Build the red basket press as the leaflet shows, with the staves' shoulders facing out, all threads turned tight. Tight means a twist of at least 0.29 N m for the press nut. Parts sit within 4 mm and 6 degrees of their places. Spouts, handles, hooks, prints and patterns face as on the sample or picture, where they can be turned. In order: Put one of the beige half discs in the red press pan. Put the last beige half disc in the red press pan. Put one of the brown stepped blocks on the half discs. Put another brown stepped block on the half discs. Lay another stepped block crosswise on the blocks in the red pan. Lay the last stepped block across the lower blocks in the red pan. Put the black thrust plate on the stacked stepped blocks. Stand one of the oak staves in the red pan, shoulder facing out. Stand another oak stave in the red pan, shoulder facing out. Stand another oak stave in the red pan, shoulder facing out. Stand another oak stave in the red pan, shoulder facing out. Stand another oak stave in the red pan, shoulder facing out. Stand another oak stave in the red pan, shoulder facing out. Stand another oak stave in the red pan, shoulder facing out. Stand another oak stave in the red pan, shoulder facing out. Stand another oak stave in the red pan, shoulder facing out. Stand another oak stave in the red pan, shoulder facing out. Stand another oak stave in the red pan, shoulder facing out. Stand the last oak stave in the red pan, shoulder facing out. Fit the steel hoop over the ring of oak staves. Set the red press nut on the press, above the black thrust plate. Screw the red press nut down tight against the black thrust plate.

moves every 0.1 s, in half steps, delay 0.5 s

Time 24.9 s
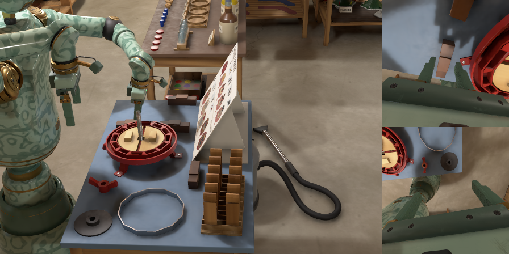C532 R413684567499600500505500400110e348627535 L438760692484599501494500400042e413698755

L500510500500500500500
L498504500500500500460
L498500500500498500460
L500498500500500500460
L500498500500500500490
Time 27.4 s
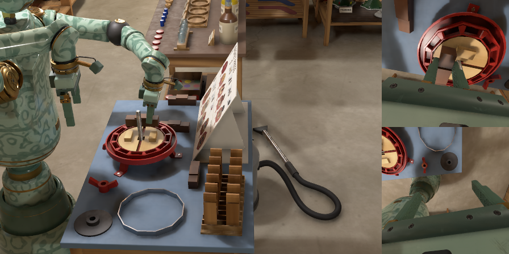C532 R413684567499600500505500400110e348627535 L453745658483599502492500400029e425688720

L500518498
L500518498
L500516498
L498514498
L498512498
hold
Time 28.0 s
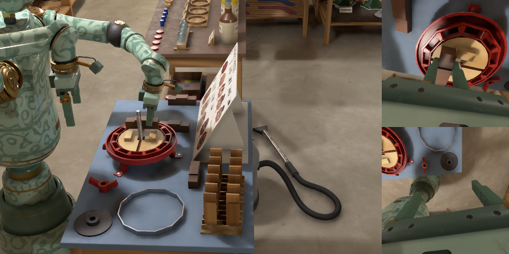C532 R413684567499600500505500400110e348627535 L453747657483599502493500400029e425690719

hold
hold
L500498500500500500513
hold
L500496500
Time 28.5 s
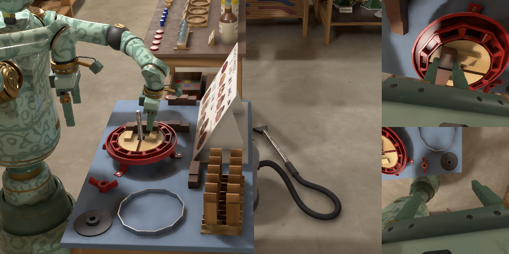C532 R413684567499600500505500400110e348627535 L453752657483599502493500400029e425692718

L498492500
L498478500
L500464500
L505462505500500498500
L513474516499500496500
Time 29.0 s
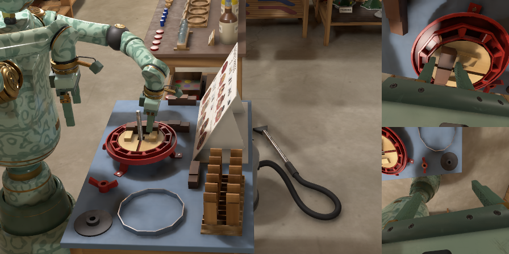C532 R413684567499600500505500400110e348627535 L453752657483599502493500400042e425692718

L539494542499504492500
L568510570498506486500e497504543
L588522591497508480500
L593532596498508478500
L583546588499506484500
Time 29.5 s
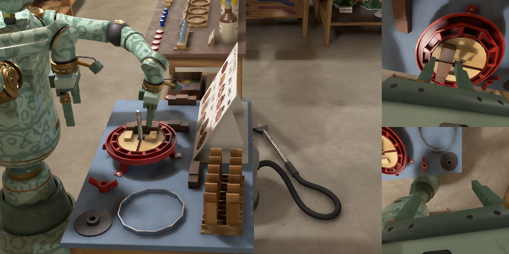C532 R413684567499600500505500400110e348627535 L453745657484599502493500400042e425689719

L568560572
L544556548
L525540526500500498500
L510520511
hold
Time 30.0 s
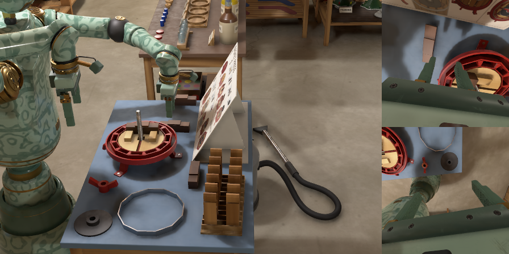C532 R413684567499600500505500400110e348627535 L473750677498600500487500401042e424689729

hold
hold
hold
L498514500
L498530500
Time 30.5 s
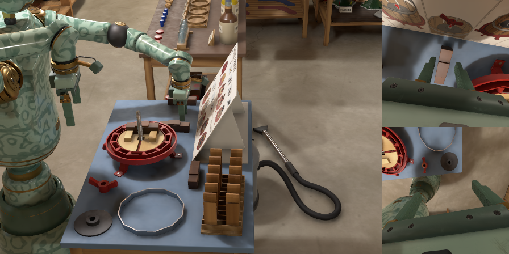C532 R413684567499600500505500400110e348627535 L481760686500600500487500401042e423694729

L498540500
L500538500
L498532500
L498520500
L500510500
L500504500500500500460
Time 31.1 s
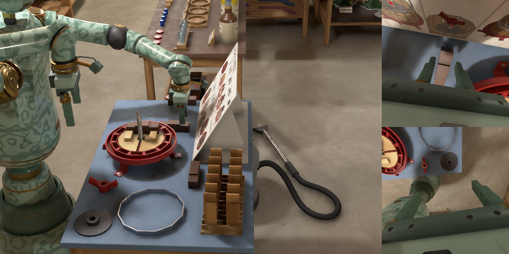C532 R413684567499600500505500400110e348627535 L481764686500600500487500401042e423696728

L500500500500500500460
L498500500500500500471
hold
L500496500
L500478498
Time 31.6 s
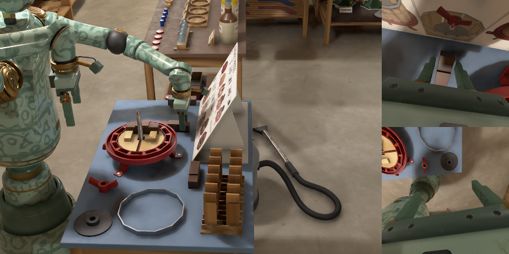C532 R413684567499600500505500400110e348627535 L481771686500600500487500401041e422700726

L497452496
L492416489500498500500
L487388480
L483374468500498500500
L478376461500498500500e510440500
L471386444500496502500
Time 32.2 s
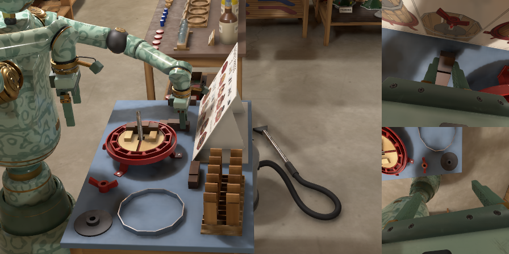C532 R413684567499600500505500400110e348627535 L481768686500600500487500401029e422699726

L462400427
L455416410500498500500
L450428401500498500500
L447436397
L447440397500496500500
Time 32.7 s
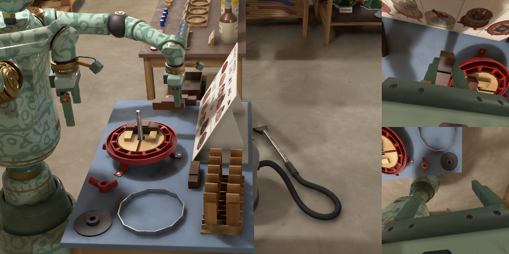C532 R413684567499600500505500400110e348627535 L477739679501600500489500401029e425685731

L447448397
L448462403
L457496420
L466534441
L479580469
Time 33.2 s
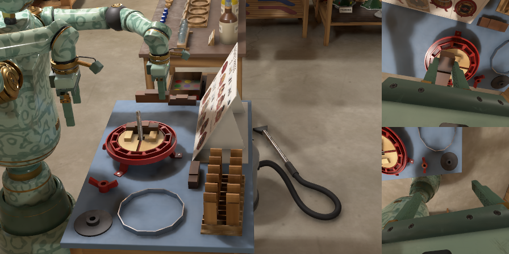C532 R413684567499600500505500400110e348627535 L465720655500600500491500400029e426673718

L491608491e500580500
L497614507
L500602510
L499572508
L499544504
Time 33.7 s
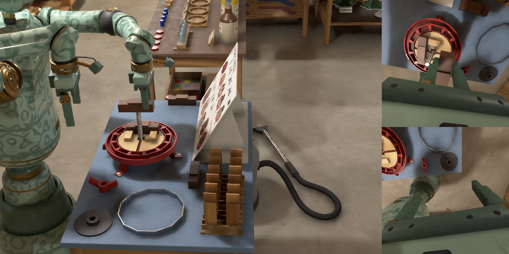C532 R413684567499600500505500400110e348627535 L454719634501600501492501400029e425670701

L498520502
hold
hold
hold
L498506502498500502500
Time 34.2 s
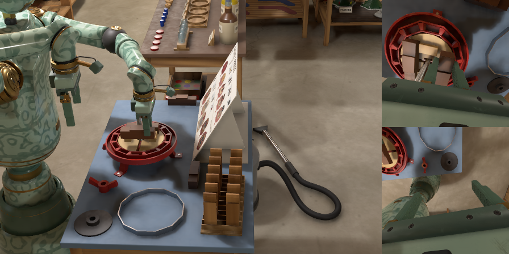C532 R413684567499600500505500400110e348627535 L453744635501600500492500400029e424688702

L499514504
L499518504
L499516504
L499516504
L499516504
L500516502
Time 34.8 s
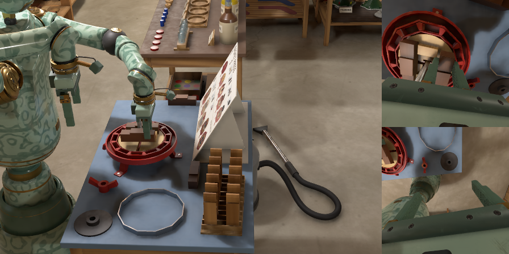C532 R413684567499600500505500400110e348627535 L453746636500600500492500400029e424690702

L500512502
hold
hold
L498500500500500500513
L500498500
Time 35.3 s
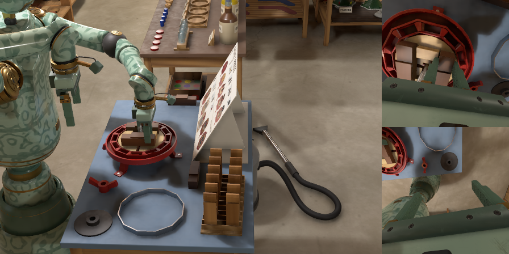C532 R413684567499600500505500400110e348627535 L453751637500600500492500400029e423693703

hold
L500492500
L498478502
L501460506
L506446523
L514442546
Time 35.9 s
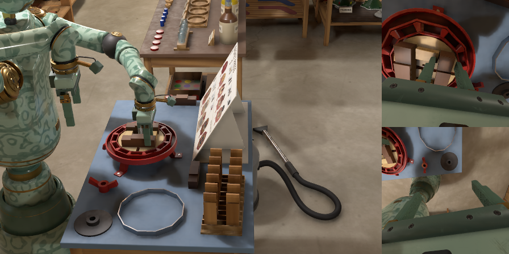C532 R413684567499600500505500400110e348627535 L453752637500600500492500400042e423693703

L522460573
L529486593
L534508608
L537518618502502500500e492510588
L536524622e488514587
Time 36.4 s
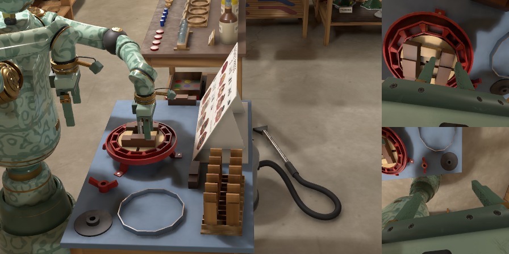C532 R413684567499600500505500400110e348627535 L454745638500600500492500400042e424689705

L538524622
L538526620
L538522620
L538524622500502500500
L538524622
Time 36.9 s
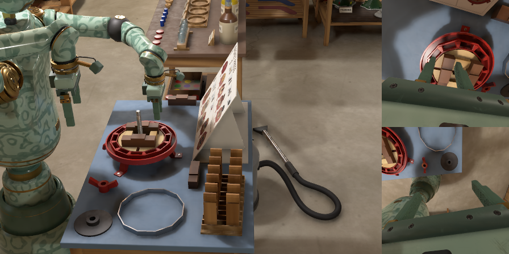C532 R413684567499600500505500400110e348627535 L462742663500600500492500400042e425687726

L538524620
L538524620502500500500
L538524620502502500500
L537524616
L530526600
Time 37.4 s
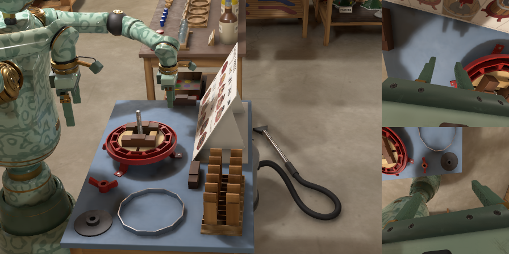C532 R413684567499600500505500400110e348627535 L472748694500600500491500400042e420688745

L525528579
L516530546
L507528519
L500518502
L500506500
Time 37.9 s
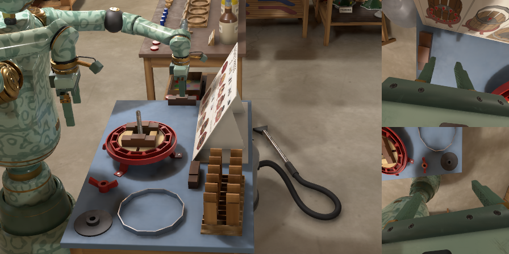C532 R413684567499600500505500400110e348627535 L482755725500600500489500401042e416689754

hold
hold
hold
hold
hold
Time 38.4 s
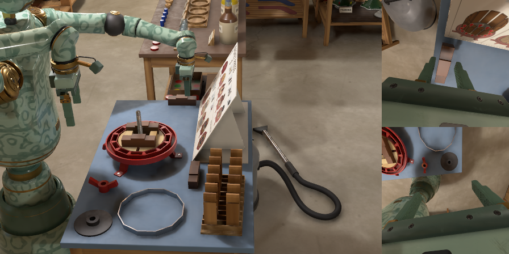C532 R413684567499600500505500400110e348627535 L485762736500600500490500401042e416692753

L500498498
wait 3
L500514500500498500500
L500528500500496500500
L498540498
L500540498
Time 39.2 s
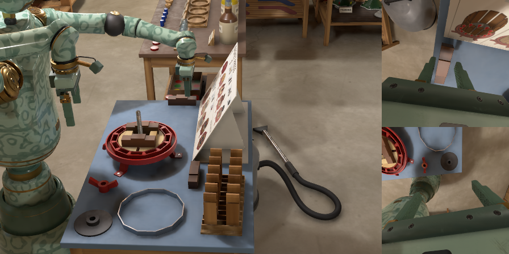C532 R413684567499600500505500400110e348627535 L485762736500600500490500401042e416692753

L498532500
R498502498500500500460 L500520500
R499520492500500500460 L500510498
R501544484500500498473 L500504498500500500460
R501576467500502500500 L500500500500500500460
R501602457 L500498500500500500470
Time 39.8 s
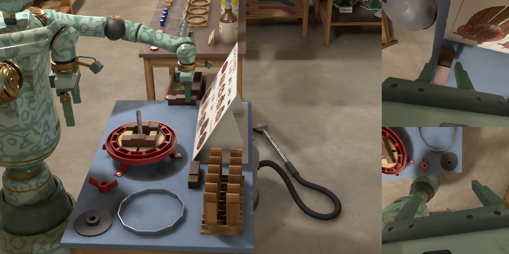C532 R413684567499600500505500400110e348627535 L485768736500600500491500400042e416696750

R503616453500504500500e505584453
R507620454500504498500 L500496500
R516620463500504498500 L498478498
R531614479500504498500 L493460493500498500500
R547592505e561606474 L482446477500492500500
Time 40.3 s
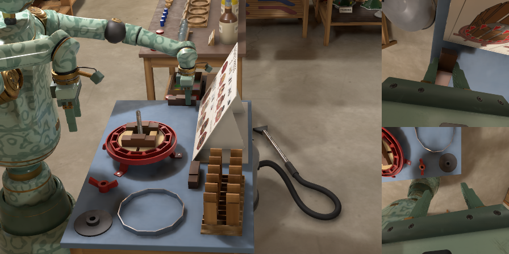C532 R413692563499600500504500400065e349633531 L486772736500600500491500400029e417698748

R560568523498504500500e573664478 L471440456500484500500e487478534
R569548536500506500500e584712503 L460442440500472500500e491490522
R575532549e595696533 L449450423498456500500e490490524
R588512569499502496500e616636554 L437456411498444500500e495492517
R594506578498504498500e622584565 L430460404498436502500
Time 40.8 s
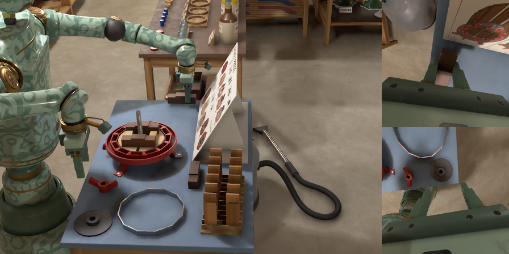C532 R417723554499600501501501400065e354653522 L485768735500600500492500400029e416696751

R599502583498504498500e621550574 L426456394498430502500
R599504585500504498500e614532581 L423454389498426502500
R599504585500504498500e604516582 L421454387498426502500
R601504585500504498500e597504588 L423454389498426500500
R603504585502504498500 L423456387498426500500
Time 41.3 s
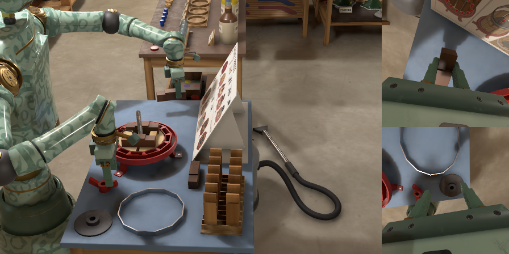C532 R435735565499600501498501400065e376696525 L474755719501600500522500402029e413692758

R601508585502504498500 L423456387498426502500e530498436
R599516583502504498500 L423456389498428502500e533482428
R592538578 L426458392498438502500e530482422
R580562570 L431464400498452502500e526480421
R559582551500502498500 L450490417498472500500e517494430
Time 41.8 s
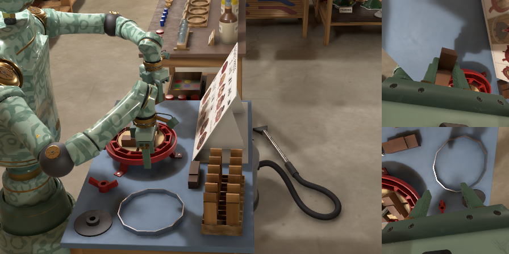C532 R461737586499600500495499400065e405703545 L455744691501600500576499435029e416693753

R540586532 L474518439500488500500
R521570517 L495534466
R511546508 L504534485
R504522501 L506520497
R500508500 L502506500
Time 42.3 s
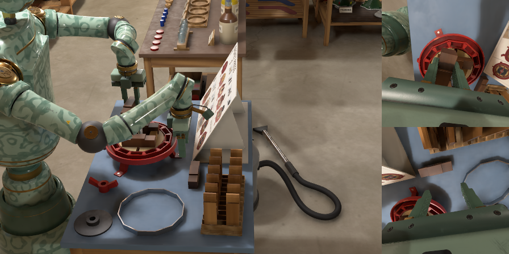C532 R485745607499600500492500400065e422706576 L436733664501600500599499487029e423690734

hold
R498500498
L500500500
L502510500
L502518500500498500500e498504500
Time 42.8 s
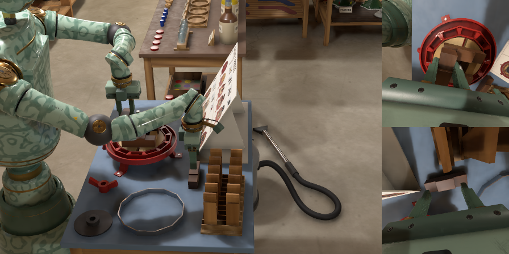C532 R491760612499600500492500400065e423708586 L434740655500600500600500492029e424694727

L502522500e500502500
L502520500e500500502
L502516500
L502510500
L500510500
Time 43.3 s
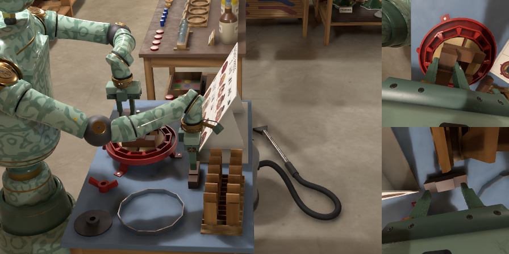C532 R491760612500600500492500400065e423709586 L434740655500600500600500492029e424694727

L502508500
hold
hold
L498500500500500500500
hold
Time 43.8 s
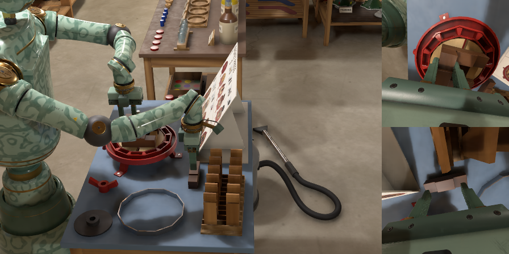C532 R491760612500600500492500400065e423709586 L435745655500600500600500493029e423695727

R500500500 L498500500500500500512
R498514500500498500500 L498498500
R496528503500496500500
R496538503 L500496500
R498538500 L500492500
R498532500 L498476502
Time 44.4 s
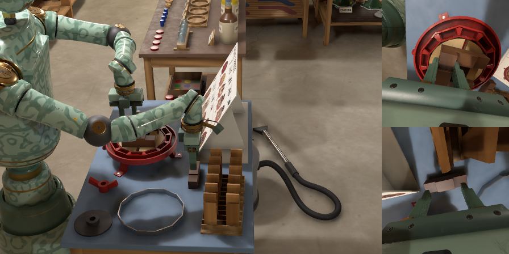C532 R491760612500600500492500400065e423709586 L436747655500600500600500493029e423696727

R498520500 L497456509
R500508500 L498438535
R500506500500500500460 L499430567
R500506500500500500460 L498434600
R498506500502500500460 L497446622500500502540
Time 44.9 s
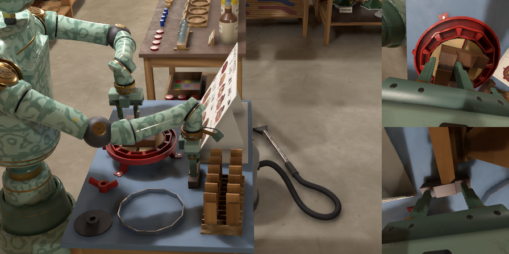C532 R490767612499600500493500400065e422711587 L436746655500600500600500493041e423695727

R498506500502500500490 L495454632502500502540
R498504500502500500490 L496456636502500502540
R498488500502500500490 L494456637502500502530
R494466503 L495458634
R484430513 L494460627
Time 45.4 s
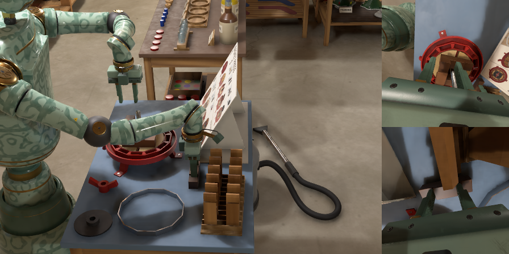C532 R490769612500600499493499400047e422711588 L435730671501600499600499493041e423686739

R468408527 L492464613
R452406544 L493474584
R441414560 L497484555
R433430574 L500492526
R426442583e515466494
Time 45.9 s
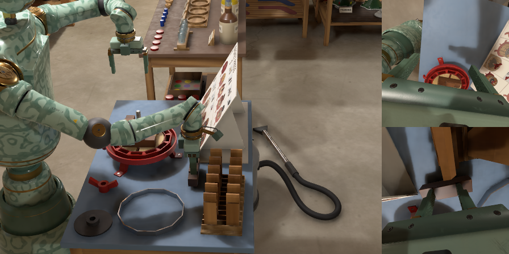C532 R490765613500600500493500400047e422711587 L434719705500600499600500493110e407678769

R421450586501502504500
R422452583501502504500
R428466570
R438482555
R452498532
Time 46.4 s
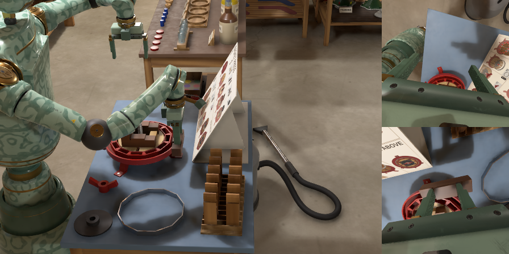C532 R476744627501600500493500400047e422710582 L433714721500600500600500493110e394673781

R468508515
R483508505
R494504501
hold
hold
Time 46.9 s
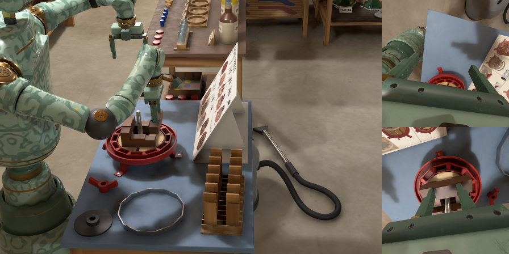C532 R459736645500600500492500400047e426701583 L433714721500600500600500493110e394673781

R500510502498500500500
R501520504e496520513
R499524504498498500500 L498500500
R496520503
R496514499
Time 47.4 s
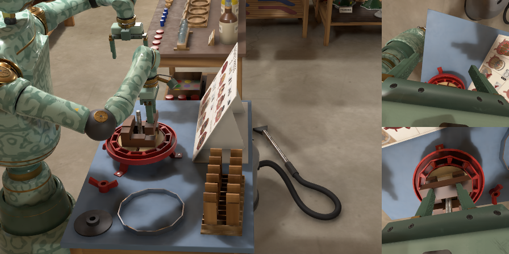C532 R456737646500600500492500400047e425702583 L433714721500600500600500493110e394673781

R496508499
hold
R498500500
hold
hold
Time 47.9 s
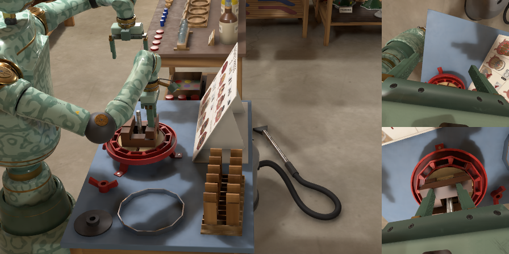C532 R456742647499600499493499400047e424706585 L433714721500600500600500493110e394673781

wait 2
R498498500500500500512
R498496500
hold
R500492500
R500476498
R497456494
R489430482
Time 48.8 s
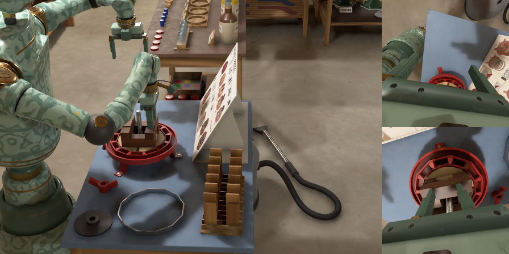C532 R455743646500600499493499400047e424707585 L433714721500600500600500493110e394673781

R480416467
R473430446
R466460430
R458500414
R452532400498500500500
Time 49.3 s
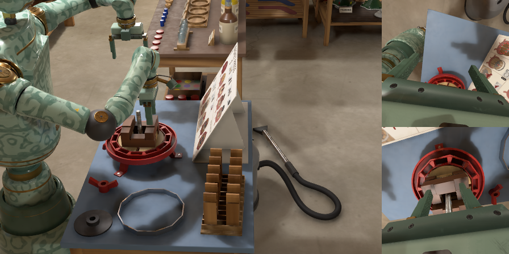C532 R455737646500600499493499400059e425702583 L433714721500600500600500493110e394673781

R448550393
R448554391e421542401
R448554391e410542407
R448554391e401534411
R448554391
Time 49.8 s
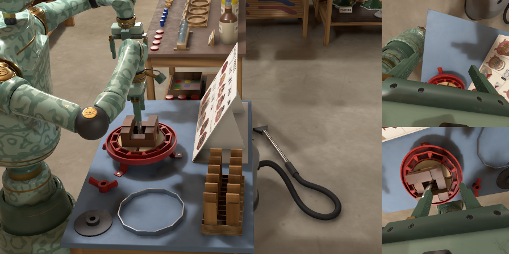C532 R447726629500600499493499400059e424690567 L433714721500600500600500493110e394673781

R450554391498500500500
R450554391
R448552393
R448552393e388444443
R451552397
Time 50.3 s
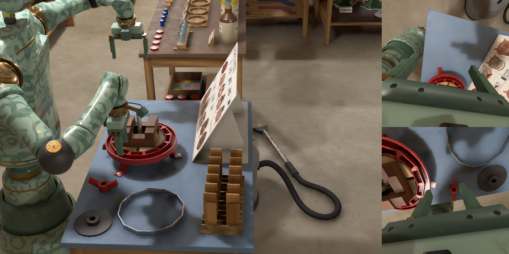C532 R434740601500600499493499400059e403700542 L433714721500600500600500493110e394673781

R459550409
R468548428
R479544457
R489534482
R497518496
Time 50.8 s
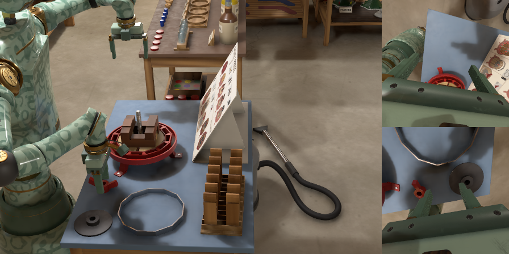C532 R421754573500600499493499400059e373694523 L433714721500600500600500493110e394673781

hold
hold
hold
hold
R496514501
